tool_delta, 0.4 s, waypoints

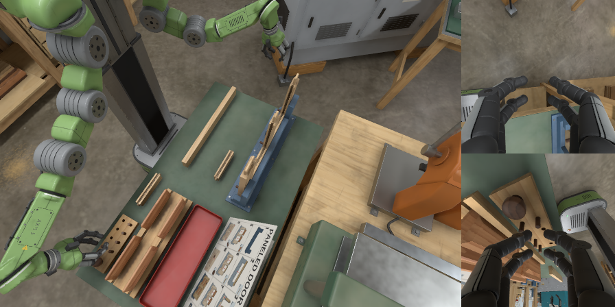R -451 894 65, 38 87 33, -66 0 75, 18, tips 18 -17 147, 18 17 147, -18 17 147, -18 -17 146. L 224 802 884, 34 94 10, 82 -25 -51, 34, tips 19 25 146, 18 -25 146, -18 -26 147, -18 25 147. Base. Camera 972, 1 91 42, 100 -1 0

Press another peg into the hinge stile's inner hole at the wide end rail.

R501500500500501500499t500500500i500500500m500500500r500500500 L500500500500500500499t500500500i500500500m500500500 B500500500
